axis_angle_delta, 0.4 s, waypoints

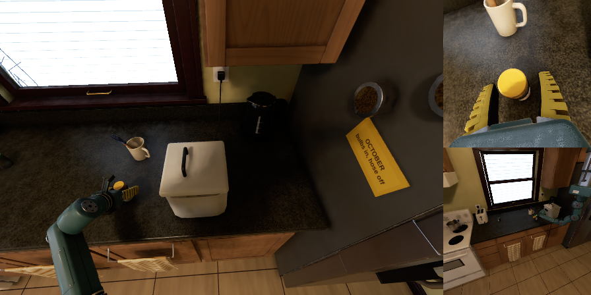R -19 527 56, 20 66 -72, 96 -29 0, 74. Base. Camera 227 73 702, 23 61 -75, 94 -35 0

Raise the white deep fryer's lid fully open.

position: 0.1 -4.0 6.0; rotation: 0.94 -0.33 0.11 0.6; gripper: 7.2
base: 0.0 0.0 0.0
